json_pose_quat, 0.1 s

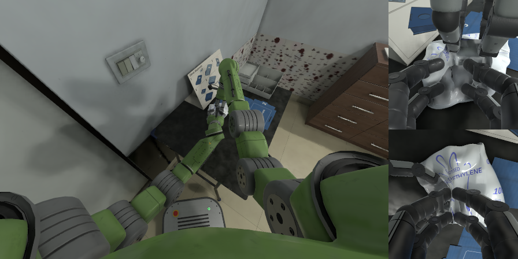R 658 -238 823, 0 0 -100, 89 -46 0, 0, tips 18 -8 149, 18 6 147, -18 7 148, -18 -8 149. L 632 -210 784, 86 -26 -44, -30 -96 -1, 22, tips 18 19 147, 18 -19 146, -18 -18 147, -18 19 146. Base. Head -7 56. Camera 104 -10 1425, 55 -6 -83, -12 -99 0
{"right": {"position": [0.658, -0.238, 0.823], "rotation": [0.001, 0.856, 0.518, 0.000], "gripper": 0.000, "thumb": [0.018, -0.008, 0.149], "index": [0.018, 0.006, 0.147], "middle": [-0.018, 0.007, 0.148], "ring": [-0.018, -0.008, 0.149]}, "left": {"position": [0.632, -0.210, 0.784], "rotation": [0.075, 0.838, -0.129, 0.525], "gripper": 0.022, "thumb": [0.018, 0.019, 0.147], "index": [0.018, -0.019, 0.146], "middle": [-0.018, -0.018, 0.147], "ring": [-0.018, 0.019, 0.146]}, "base": [0.000, 0.000, 0.000], "head": [-0.118, 0.979]}

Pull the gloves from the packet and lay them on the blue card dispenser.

{"right": {"thumb": [0.018, 0.023, 0.130], "index": [0.018, -0.030, 0.122], "middle": [-0.018, -0.031, 0.122], "ring": [-0.018, 0.032, 0.121]}, "left": {"position": [0.632, -0.210, 0.777], "rotation": [0.072, 0.836, -0.131, 0.528], "middle": [-0.018, -0.019, 0.146]}, "head": [-0.116, 0.979]}
